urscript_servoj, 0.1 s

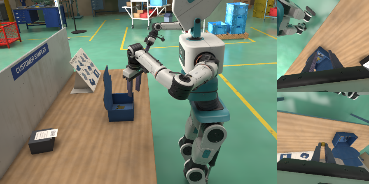R joints 66 111 -56 125 113 -64 15, 373 -389 253, 45 30 -84, -9 95 29, 17. L joints 94 58 -72 112 104 -91 16, 431 199 262, 10 -28 -95, 66 74 -15, 51. Torso joints 388. Base. Camera 372 1374 820, 3 -90 -43, -100 0 -6
servoj([1.1571, 1.9350, -0.9747, 2.1870, 1.9760, -1.1107, 0.2572]) # right
rq_move(222) # right
servoj([1.6343, 1.0170, -1.2628, 1.9527, 1.8206, -1.5951, 0.2724]) # left
rq_move(154) # left
set_torso([0.388])
set_base([0.000, 0.000, 0.0000])

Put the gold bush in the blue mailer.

servoj([1.1506, 1.8220, -1.0119, 2.1783, 1.9936, -1.0544, 0.1000]) # right
rq_move(254) # right
servoj([1.6155, 0.9659, -1.2595, 1.8821, 1.7842, -1.5808, 0.1248]) # left
rq_move(178) # left
